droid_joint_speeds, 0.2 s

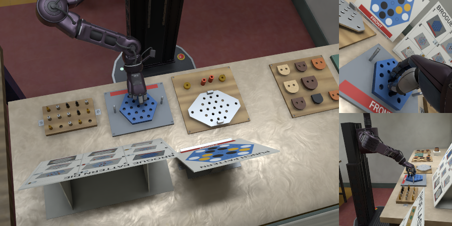R joints 84 65 -119 131 18 -62 94, 433 -211 844, 9 0 -100, 100 -4 9, 13, tips 13 26 104, 20 51 105, 6 52 106, -8 35 49, -18 35 45. Torso joints 645. Base. Camera 964 -362 1908, -38 20 -90, 29 95 9

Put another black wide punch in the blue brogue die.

[0.13, 0.07, 0.05, 0.11, 0.18, -0.06, -0.12, 0.84, 0.000, 0.000, 0.000, 0.000, 0.000, 0.000, 0.000, 0.000, 0.000, 0.000, -0.004, 0.021, -0.004, -0.003, 0.009, 0.000, 0.000, 0.000, 0.00]
